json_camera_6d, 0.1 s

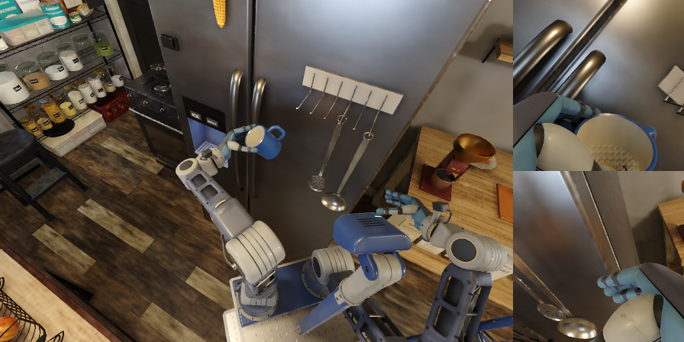R 352 85 679, -78 -13 61, 61 -38 70, 81, tips 13 -10 103, 18 89 104, 3 90 105, -11 90 102. L -8 -100 771, 100 -7 -5, 3 86 -51, 74, tips 12 3 105, 17 -85 106, 2 -82 106, -11 -79 102. Camera 1900, 4 -63 -78
{"right": {"position": [0.352, 0.085, 0.679], "rotation": [-0.145, -0.915, -0.376, 0.609, -0.382, 0.695], "gripper": 0.081, "thumb": [0.013, -0.010, 0.103], "index": [0.018, 0.089, 0.104], "middle": [0.003, 0.090, 0.105], "ring": [-0.011, 0.090, 0.102]}, "left": {"position": [-0.008, -0.100, 0.771], "rotation": [-0.081, -0.510, -0.856, 0.032, 0.857, -0.514], "gripper": 0.074, "thumb": [0.012, 0.003, 0.105], "index": [0.017, -0.085, 0.106], "middle": [0.002, -0.082, 0.106], "ring": [-0.011, -0.079, 0.102]}}

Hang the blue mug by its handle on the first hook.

{"right": {"position": [0.352, 0.085, 0.680], "rotation": [-0.145, -0.915, -0.376, 0.609, -0.382, 0.695], "gripper": 0.081, "thumb": [0.013, -0.010, 0.103], "index": [0.018, 0.089, 0.104], "middle": [0.003, 0.090, 0.105], "ring": [-0.011, 0.090, 0.102]}, "left": {"position": [0.024, -0.114, 0.731], "rotation": [-0.207, -0.467, -0.860, 0.015, 0.877, -0.480], "gripper": 0.058, "thumb": [0.015, -0.028, 0.105], "index": [0.017, -0.069, 0.108], "middle": [0.003, -0.070, 0.105], "ring": [-0.011, -0.078, 0.102]}}
